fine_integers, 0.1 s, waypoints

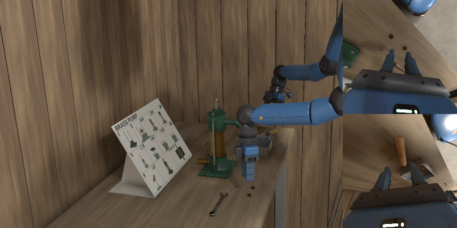R 459 -437 884, 21 31 -92, -82 57 0, 51. L 430 181 851, 0 0 -100, -50 86 0, 30. Base. Camera 126 1576 1497, 37 -89 -27, -93 -37 -6
45882,-43731,88365,-12961,24660,2585,5149,43017,18069,85132,8206,-30314,44,3029,0,0,0

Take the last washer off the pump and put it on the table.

45917,-43663,88274,-12900,24762,2542,5149,43275,16855,87080,8397,-30244,39,3029,20,35,9
